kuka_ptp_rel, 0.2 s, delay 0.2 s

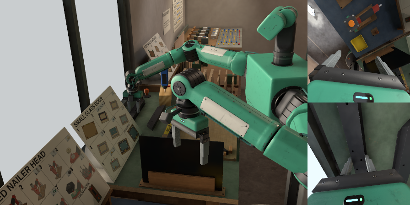R joints 97 49 -122 62 -72 69 112, 699 -509 10, 1 0 -100, -97 24 -1, 40. L joints 118 74 -91 111 -72 111 -106, 462 420 308, -1 0 -100, 56 -83 0, 110. Torso joints 570. Base. Camera 539 1216 821, 2 -91 -41, -100 0 -6

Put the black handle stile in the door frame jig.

R: PTP_REL {A1 3.14, A2 1.09, A3 1.16, A4 2.39, A5 -0.79, A6 3.48, A7 -7.42}
R: GRIP(0.0)
L: PTP_REL {A1 -0.02, A2 -0.04, A3 -0.02, A4 -0.05, A5 -0.02, A6 -0.01, A7 -0.02}
